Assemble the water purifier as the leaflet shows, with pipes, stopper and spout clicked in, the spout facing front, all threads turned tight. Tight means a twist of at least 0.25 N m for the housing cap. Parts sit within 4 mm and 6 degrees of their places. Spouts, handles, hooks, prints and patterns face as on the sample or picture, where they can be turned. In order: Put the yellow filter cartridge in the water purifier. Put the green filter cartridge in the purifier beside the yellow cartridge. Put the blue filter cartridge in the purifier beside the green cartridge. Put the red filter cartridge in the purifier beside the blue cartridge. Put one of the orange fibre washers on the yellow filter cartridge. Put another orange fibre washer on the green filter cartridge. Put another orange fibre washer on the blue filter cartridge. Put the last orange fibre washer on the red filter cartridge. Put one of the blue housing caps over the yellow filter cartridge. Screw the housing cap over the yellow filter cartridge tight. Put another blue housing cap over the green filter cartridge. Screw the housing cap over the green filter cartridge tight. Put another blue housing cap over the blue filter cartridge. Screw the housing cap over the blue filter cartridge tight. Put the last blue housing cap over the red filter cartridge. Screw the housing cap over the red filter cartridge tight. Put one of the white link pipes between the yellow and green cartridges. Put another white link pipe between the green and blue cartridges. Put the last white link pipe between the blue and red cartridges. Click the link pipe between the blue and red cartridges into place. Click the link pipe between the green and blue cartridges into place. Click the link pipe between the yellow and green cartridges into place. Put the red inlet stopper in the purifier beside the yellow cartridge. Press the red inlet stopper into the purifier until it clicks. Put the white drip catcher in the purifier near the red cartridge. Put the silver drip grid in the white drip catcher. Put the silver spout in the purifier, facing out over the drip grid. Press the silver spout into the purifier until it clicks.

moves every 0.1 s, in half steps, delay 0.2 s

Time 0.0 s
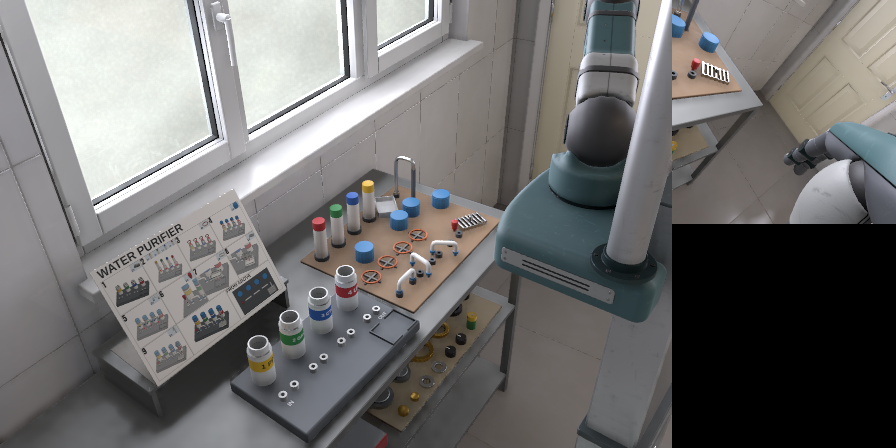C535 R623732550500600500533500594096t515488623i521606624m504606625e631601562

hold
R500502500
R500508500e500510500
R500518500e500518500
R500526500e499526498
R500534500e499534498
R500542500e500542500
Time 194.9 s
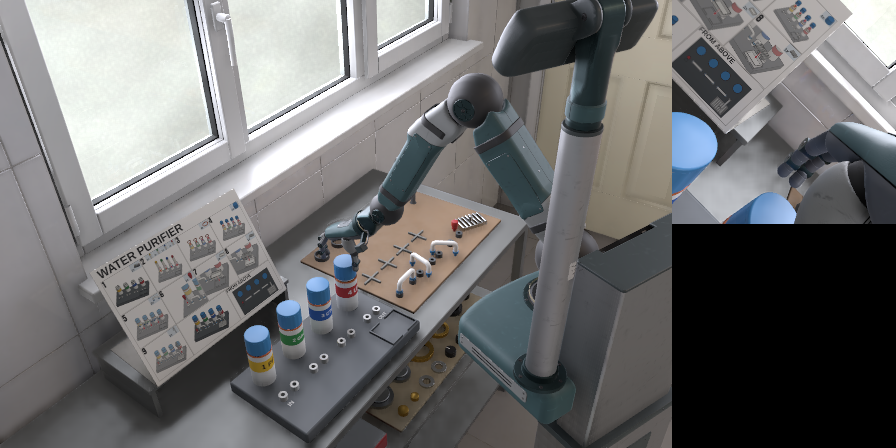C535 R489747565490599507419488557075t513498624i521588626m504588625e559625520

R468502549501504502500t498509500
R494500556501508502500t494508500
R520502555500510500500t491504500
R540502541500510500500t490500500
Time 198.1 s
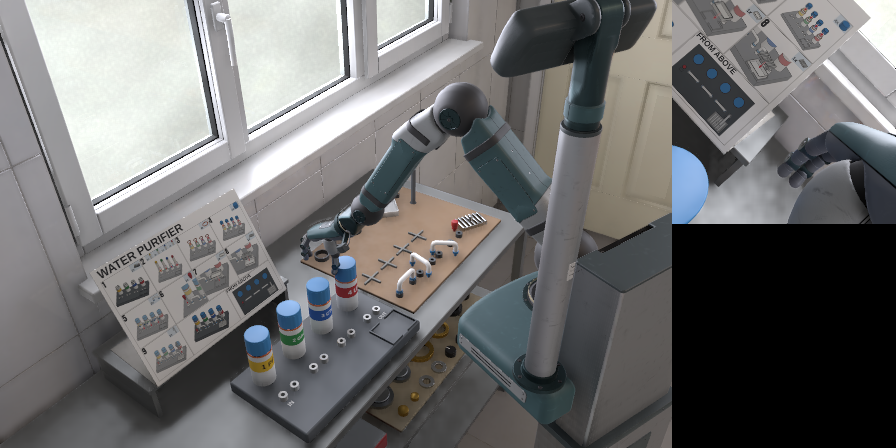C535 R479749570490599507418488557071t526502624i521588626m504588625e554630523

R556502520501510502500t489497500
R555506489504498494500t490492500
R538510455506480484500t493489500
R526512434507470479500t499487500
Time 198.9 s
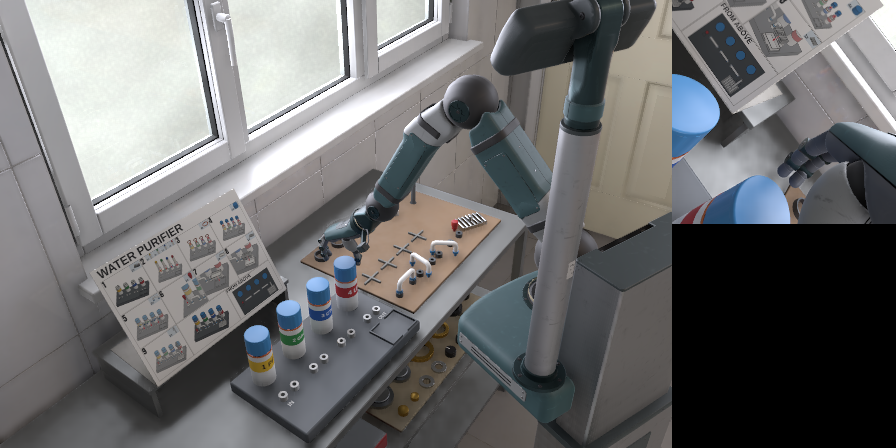C535 R493751568503599512412497547069t506504624i521588626m504588625e558626522

Rt502505500
R500500500500500500500
Rt500506500i500496500m500495500
R500500500t500506500
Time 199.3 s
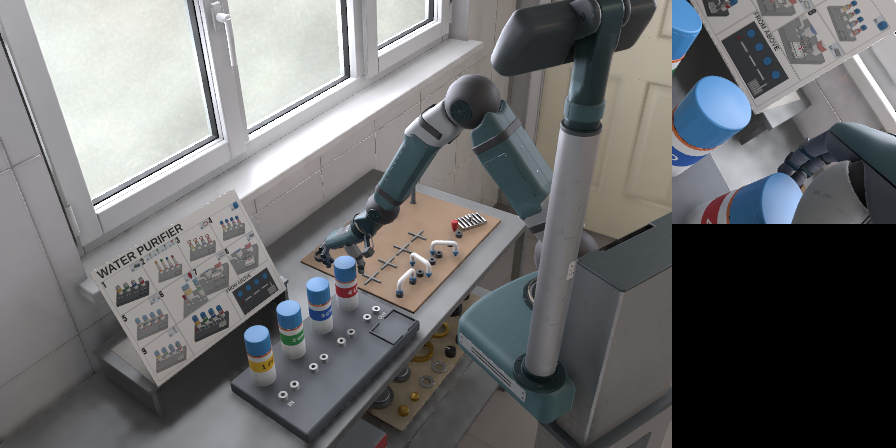C535 R494751565506599513409500542070t515503624i521588626m504588625e559625520

Rt500506500i500496500m500495500
Rt500505500i500496500m500495500
Rt500505500i500496500m500495500
Rt500505500i500496500m500495500
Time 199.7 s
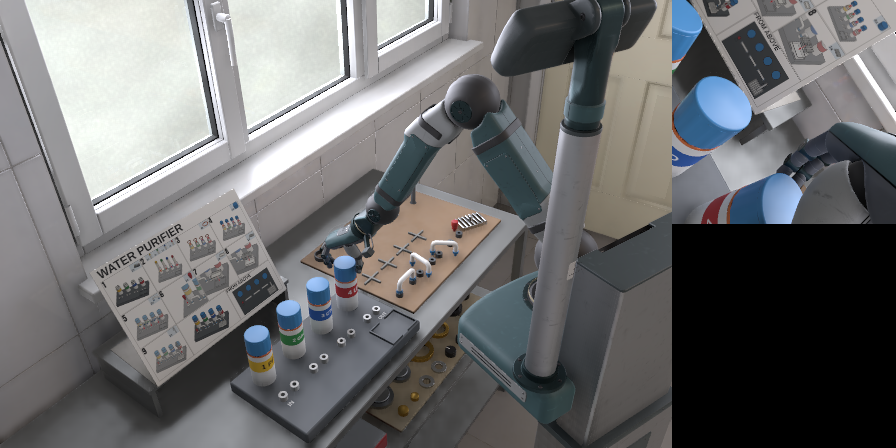C535 R494751565506599513409500541059t515510624i521584626m504583625e559625521

Rt500499500i500495500m500495500
Ri500495500m500499500
Rt500501500i500499500
Rt501516499i500493499m500496499
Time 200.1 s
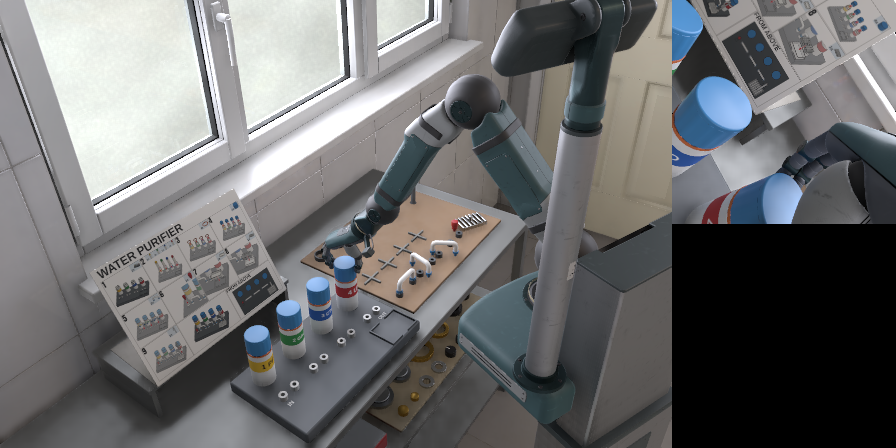C535 R494751565506599513409500542052t515512624i521579626m504578626e559625520

Rt502530495i500484497m500491498
Rt503538490i499477494m500487496
R498500501498504501500
R499500503495508503500t503538489i499475494m501485496
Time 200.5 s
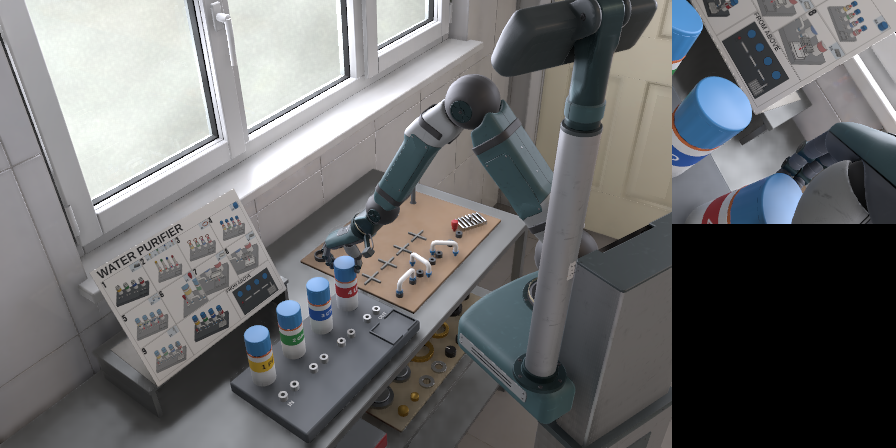C535 R494751565506599513409500542049t516514624i521578626m504578625e559625521

R500498504490516507500i499476494
R500498504486524509500
R503500505483528510500
R503500507484530512500
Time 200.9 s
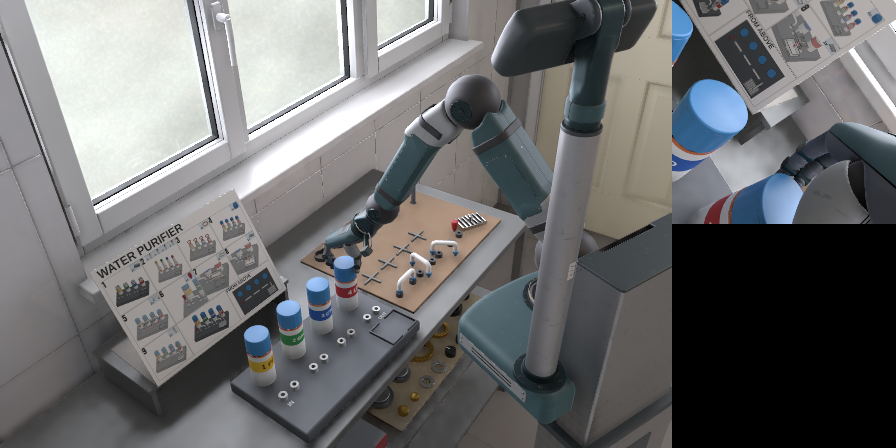C535 R494751565505599509412500547047t513514624i522576625m504577625e559625521

R504498509485530514500t511538489
R506500508485530514500
R506500508486528513500t515539489
R506498508489522510500
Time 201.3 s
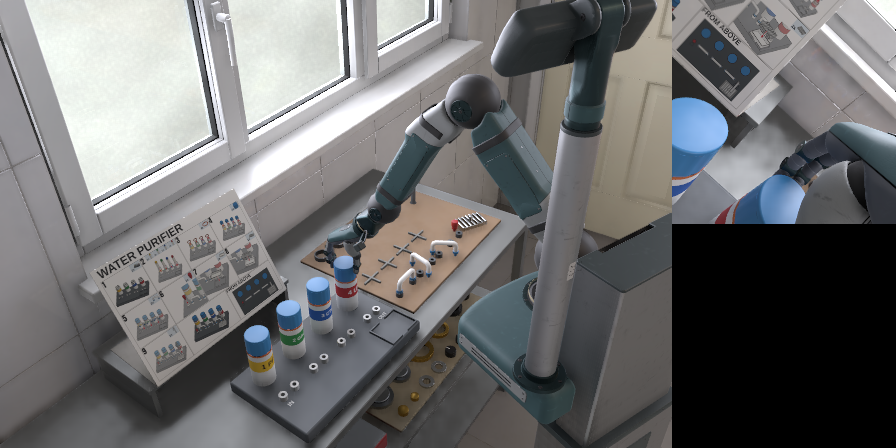C535 R494751564497600497424500565047t508514624i523575625m504577625e559625521

R506500508493514508500t518539489
R506500508497508504500t520539489
hold
Rt522539489
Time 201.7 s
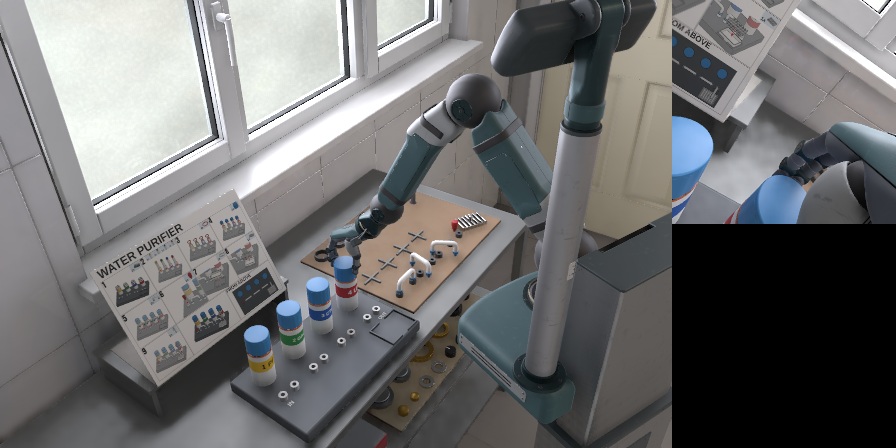C535 R494751564489599490433500575046t505515623i523575625m505577625e559626522

Rt523539488
hold
Rt517531493i497483496m499488498
Rt506511499i499494499m500496499
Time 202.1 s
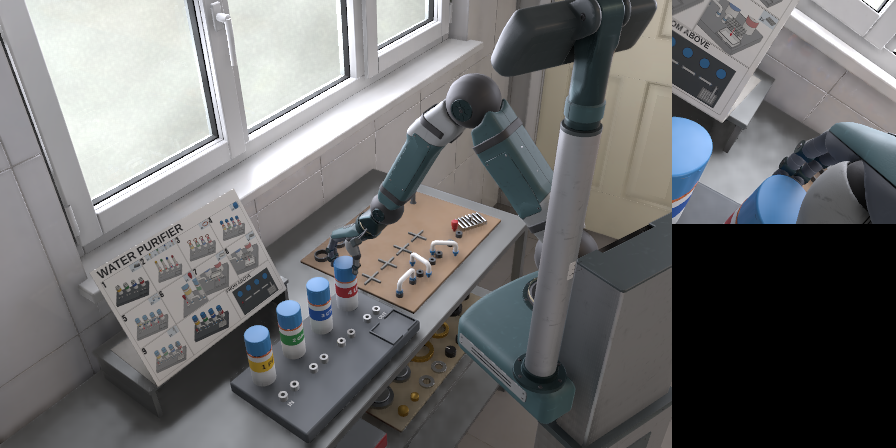C535 R494751564489599490433500575047t506515624i523575625m505578625e559626522

Rt499499500i500501500m500501500
Rt499497500i500503500m501503500
Rt500496500i500505500m500505500
Rt505489500i499513500m500513500
Rt507492500i498511499m499508500
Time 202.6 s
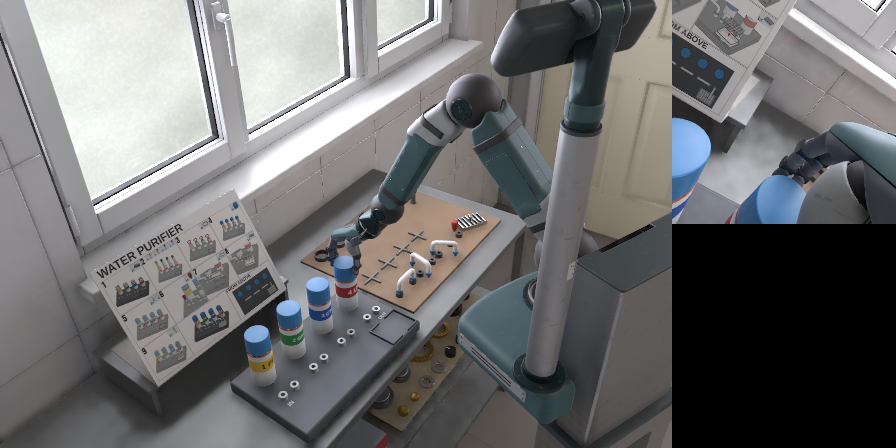C535 R494751565489599490434500575052t506512624i524577626m505579625e559626522

Rt507496500i498506499
R500498500t504501501i499501500m500499500
R500492500t503502500m500499500
R500486500
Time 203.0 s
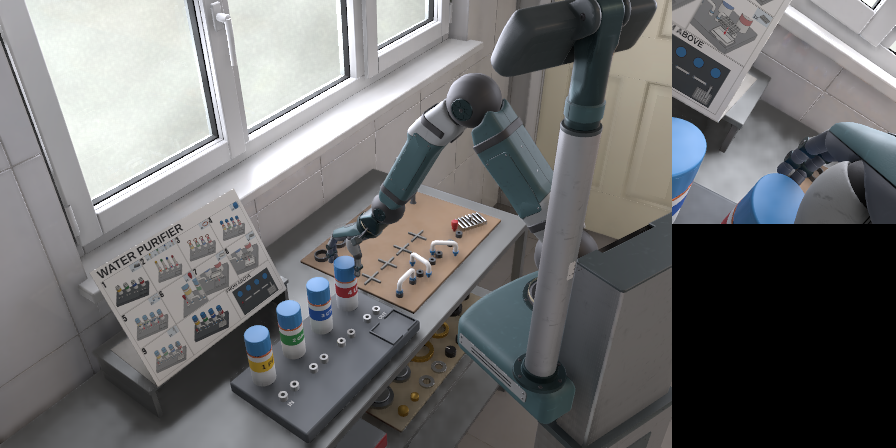C535 R494751565488599490435500576070t512503624i522588625m504589625e560626522

R502476499t501501500
R500468500
R500472500
R500482500
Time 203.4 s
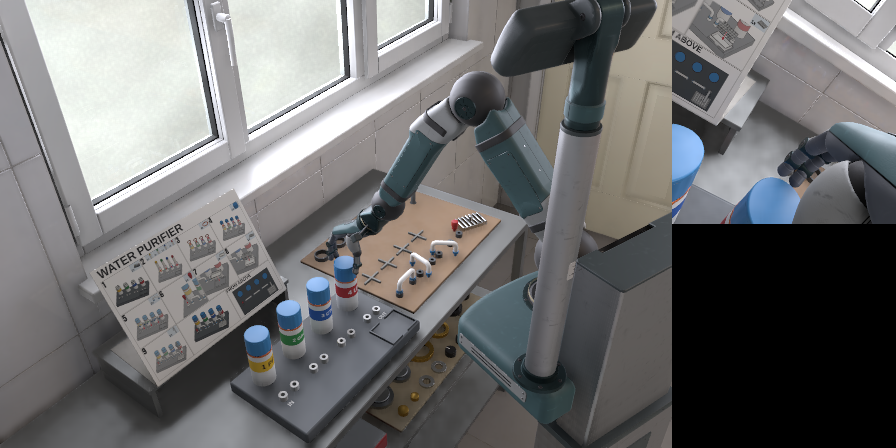C535 R494748565488599490435500576068t515505624i522588625m504588625e561624521

R500492500
hold
hold
R509496505498500496500t500507500i499494500m500494500
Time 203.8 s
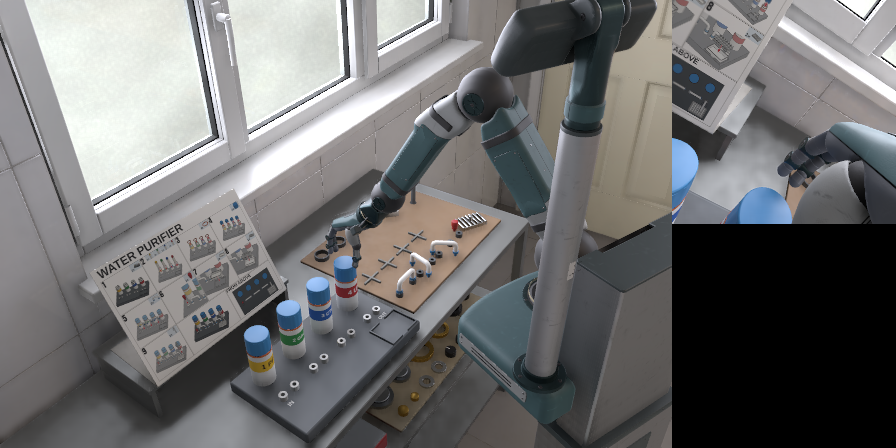C535 R494744565488599490435500576068t515505624i522588625m504588625e564622519

R519494511497498490500t500513500i499488500m500488500
R535498521495494480500t500512500i500488500m500488500
R547504528491492473500t500511500i500488500m500488500
R558516537489492468500t500502500i500498500m500499500
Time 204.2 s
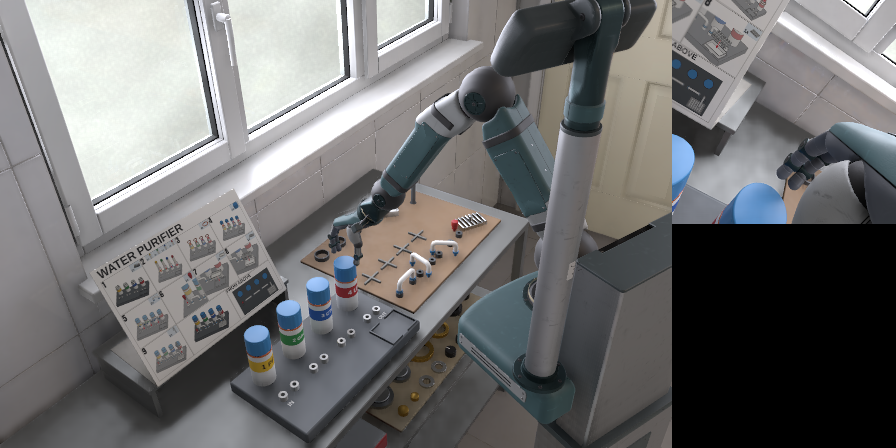C535 R496743566492599489435503576056t515512624i521582626m504582625e565621519

R564528540486490467500t501514498i500491498m500496499
R564544540484488468500t500503500i500497500m500497500
R561554539482488471500t500501500i500498500m500499500
R561558539480488472500t501512497i500490498m500494499
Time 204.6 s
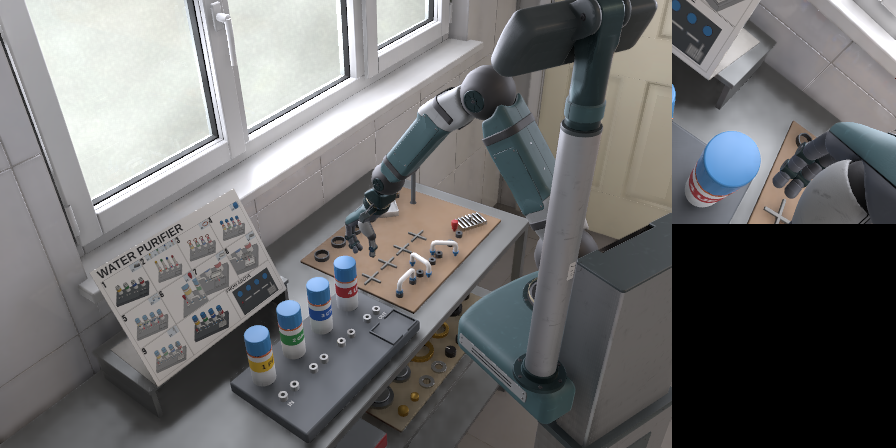C535 R509746573515597481433524570036t515522624i521572625m504574625e566623524

R563558538479488475500t500499500i500501500m500499500
R557554535482490480500t500496501i500503501
R547546528483492484500
R534532519486494489500
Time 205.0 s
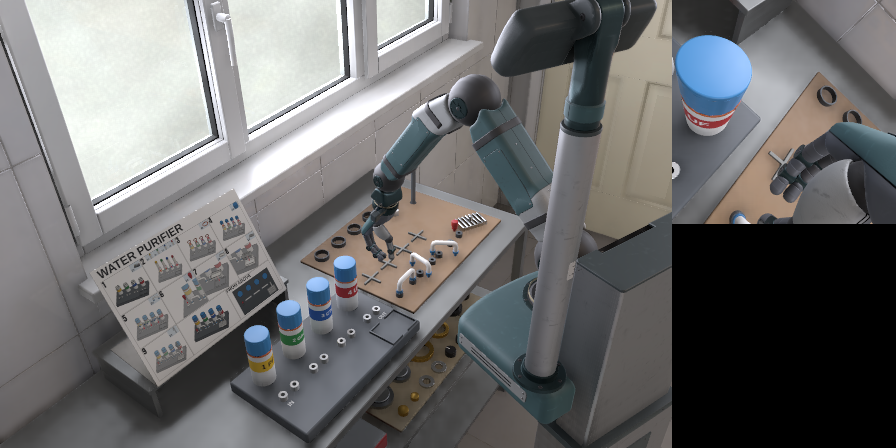C535 R523759581538587470435549558021t516531623i521565624m504569624e562633537

R521520512493496495500
R510508506496498497500
R503502501
hold
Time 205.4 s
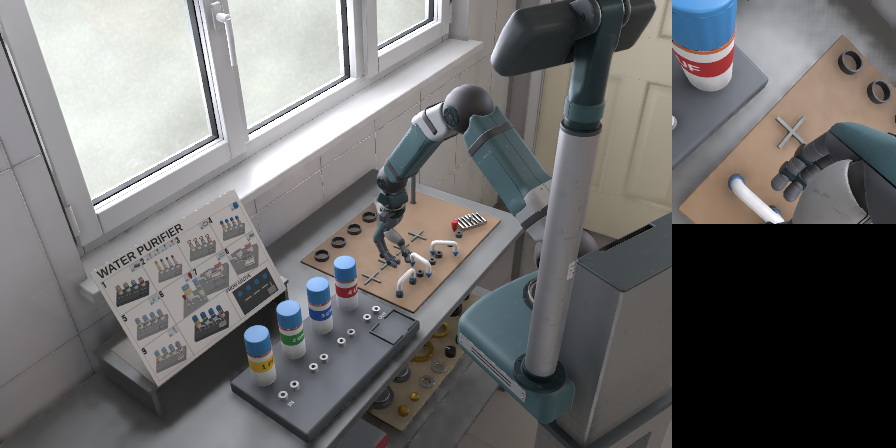C535 R531766586547580463437560550032t515524624i521570626m504570625e562641545

hold
R501512497
R505526496
R506540495
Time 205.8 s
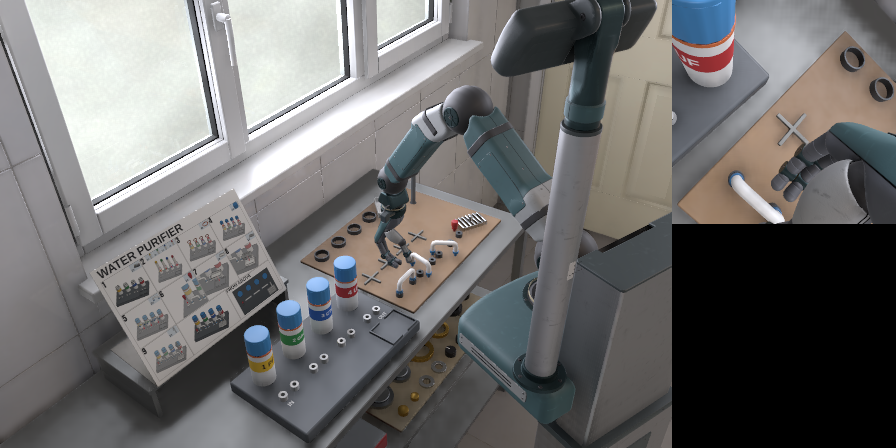C535 R532766586548580463437560549032t515523624i521570626m504570625e562641546

R507546492
R506536495
R505522496
R502510499
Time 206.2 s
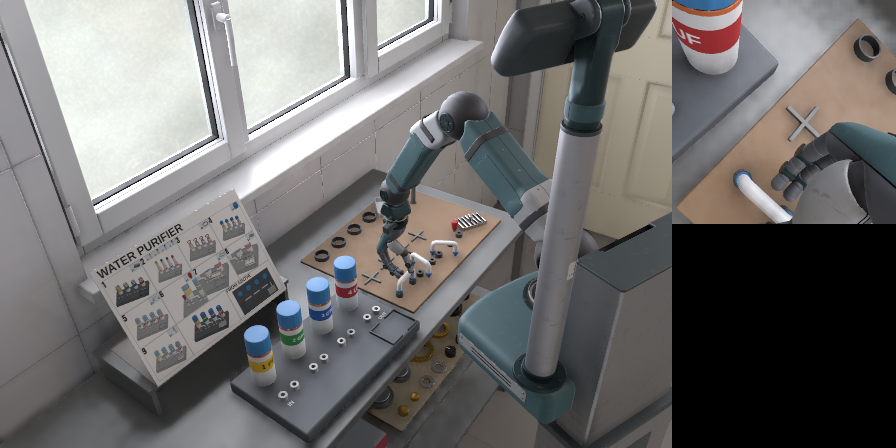C535 R533775584548579463437561549032t515523624i521570626m504570625e560646548

hold
R500500500
hold
Rt500505500i500494500m500496500
hold
Rt500505500i500494500m500496500
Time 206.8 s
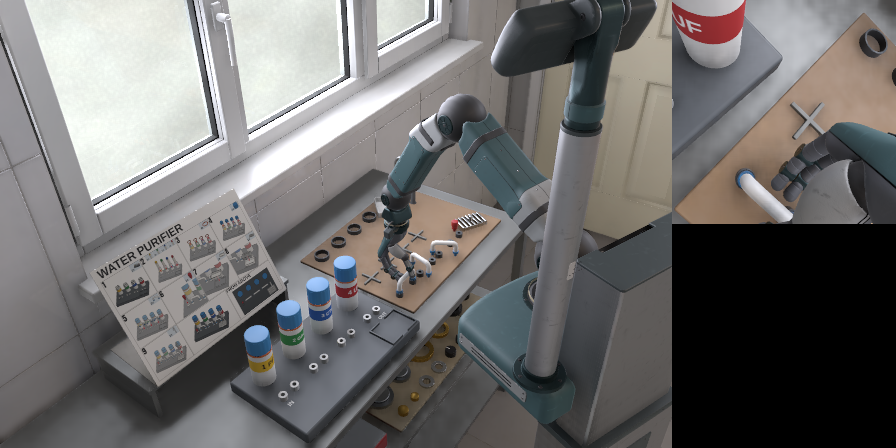C535 R534777584548580463437560549032t515523624i521570626m504570625e560647549

Rt500504500i500494500m500496500
Rt500504500i500494500m500496500
Rt500504500i500493499m500496500
Rt500504500i500493499m500496500
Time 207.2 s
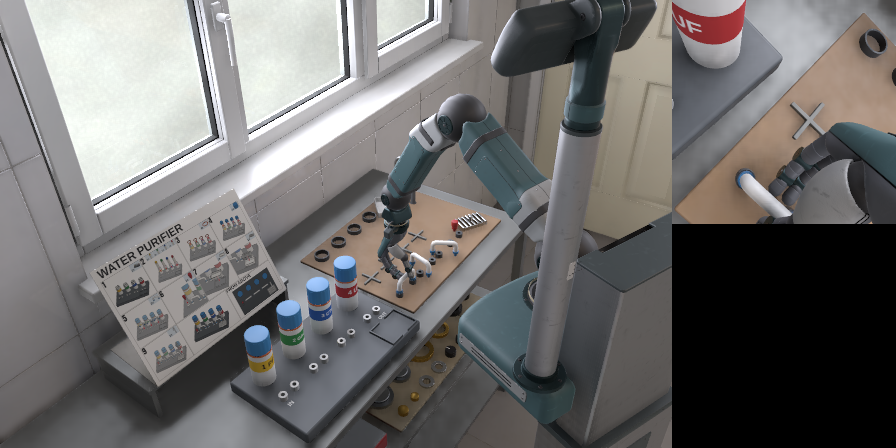C535 R534777584548580463437560549020t515529624i521563626m504565625e560647549

Rt500504500i500494500m500496500
Rt499500500i500501500m500495500
Ri500501499m500495500
Rt500500499m500495500
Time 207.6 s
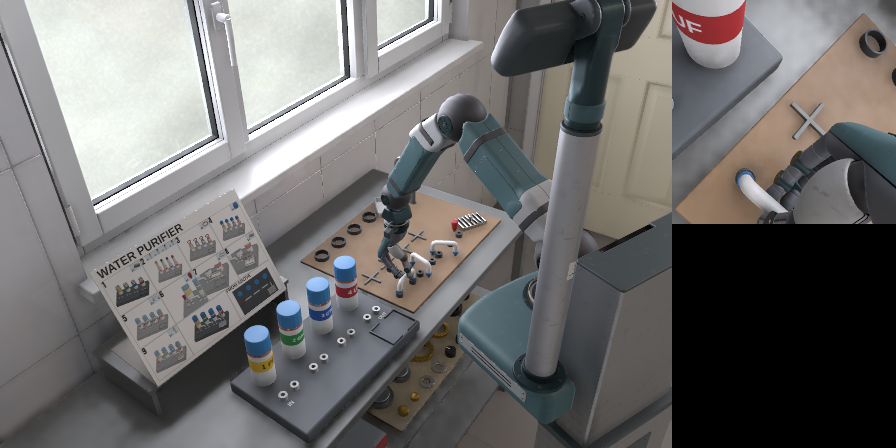C535 R534777584548580463437560549012t515532625i521557626m504560625e560647549

Rt500506498i500496499m500500499
Rt501512498i499493499m500500499
Rt501516496i499491497m500498498
Ri499490497m500496498
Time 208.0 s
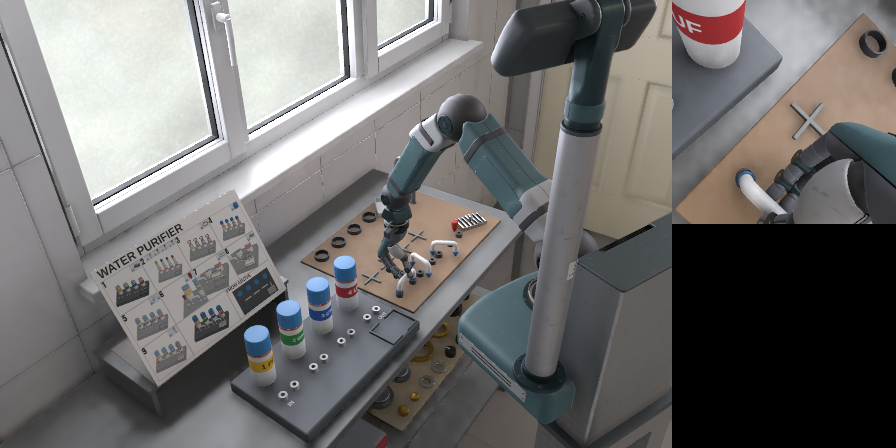C535 R534777584548580463437560549011t515531624i521557625m504557626e560647549

R500496500m500495498
R500492500i500490496
R499480498500498500500
R495468494500494500500
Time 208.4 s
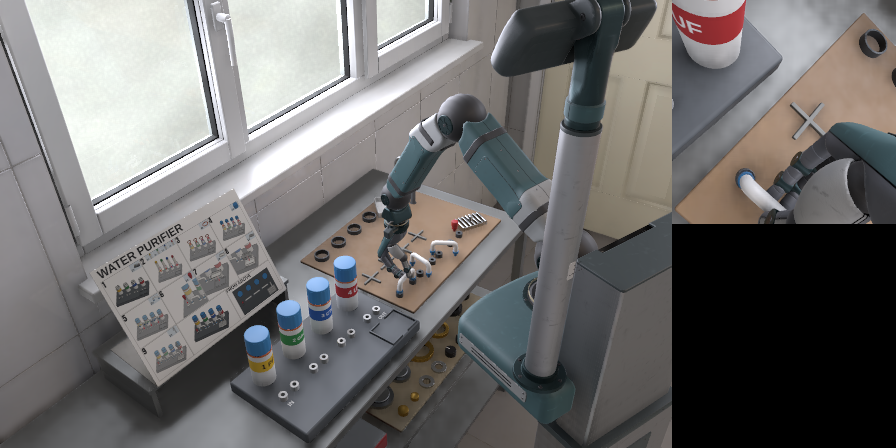C535 R534777584548580463437560549008t515534625i521556626m504558625e560647549

R488452484500484500500
R479440470500470500500
R468428458500456500500
R459424447500446500500
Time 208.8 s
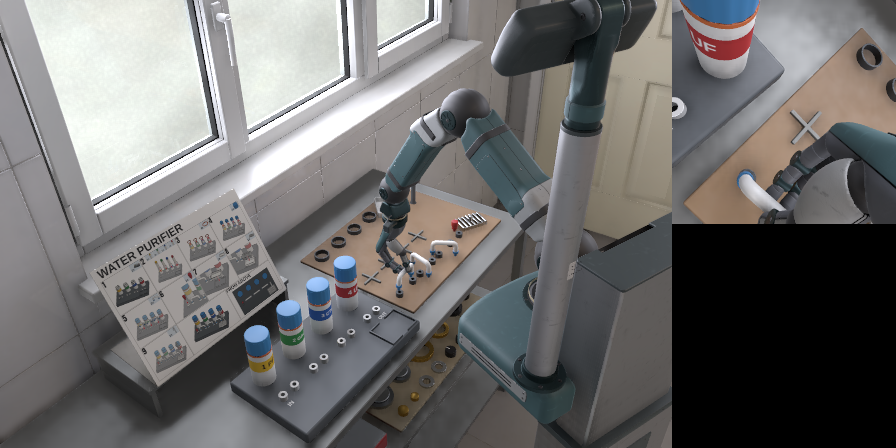C535 R532770582550580466434560545008t515533625i522556625m504557625e561642545

R454424442500440500500
R455426439499438498500
R457432439499436498500
R457440439499436498500
